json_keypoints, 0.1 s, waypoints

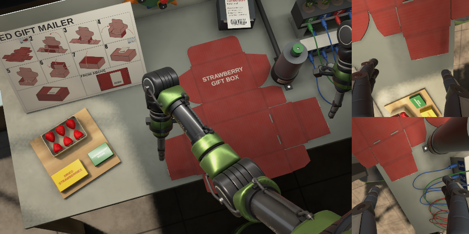R 567 24 952, 0 0 -100, 100 0 0, 126, tips 0 -75 146, 12 74 147, -12 74 147. L 438 520 900, 0 0 -100, -100 0 0, 126, tips 0 75 145, 12 -74 147, -12 -74 147. Base. Camera 95 469 2168, 30 1 -95, 2 -100 0
{"right": {"points": [567.0, 23.8, 1072.1, 493.8, 23.6, 952.2, 639.9, 23.7, 952.0], "thumb": [0.0, -74.8, 145.6], "index": [11.5, 73.6, 146.7], "middle": [-11.5, 73.6, 146.7]}, "left": {"points": [438.4, 520.6, 1020.0, 365.2, 520.5, 900.0, 511.3, 520.5, 899.9], "thumb": [0.0, 75.2, 145.4], "index": [11.5, -74.1, 146.5], "middle": [-11.5, -74.1, 146.5]}, "base": [0.0, 0.0, 0.000]}

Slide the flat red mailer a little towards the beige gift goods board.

{"right": {"points": [563.9, 24.9, 1063.9, 494.8, 21.8, 941.6, 640.8, 25.7, 946.3], "thumb": [0.0, -71.8, 146.6], "index": [11.5, 71.6, 147.8], "middle": [-11.5, 71.6, 147.8]}, "left": {"points": [439.9, 512.0, 1013.7, 369.9, 518.7, 892.1, 515.8, 511.1, 895.4]}}
